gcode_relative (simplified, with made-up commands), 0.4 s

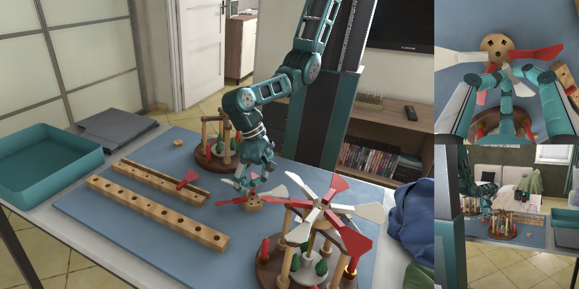R 440 -67 57, 16 -11 -98, 29 -94 15, 4, tips 0 -5 150, 16 10 153, -5 3 151. Base. Camera 1016 179 566, -74 -43 -52, -51 86 1

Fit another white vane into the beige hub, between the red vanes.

G91 G1 X0.0 Y0.2 Z-0.4 A-0.3 B0.1 C0.2 S34.8
M100 (index) 15.9 9.2 14.9
